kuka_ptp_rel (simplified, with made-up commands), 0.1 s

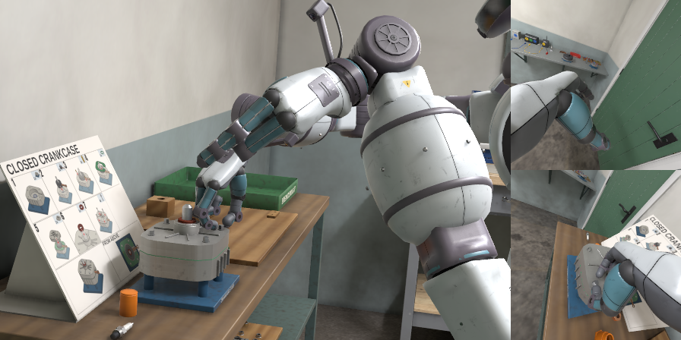R joints 108 40 -84 111 77 -56 11, 677 28 981, 0 1 -100, 49 87 1, 9, tips 24 37 133, 26 79 135, 9 54 90. L joints 37 56 33 139 25 -115 108, 531 589 1232, 79 5 -61, 9 -100 4, 68, tips 21 2 153, 21 -118 155, 9 -54 93. Torso joints 438. Base. Camera 272 1553 1380, 21 -96 -17, -97 -23 7

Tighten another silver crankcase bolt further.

R: PTP_REL {A1 -0.07, A2 0.03, A3 -0.03, A4 0.26, A5 -0.24, A6 0.00, A7 0.28}
R: GRIP(9.9)
L: GRIP(67.8)
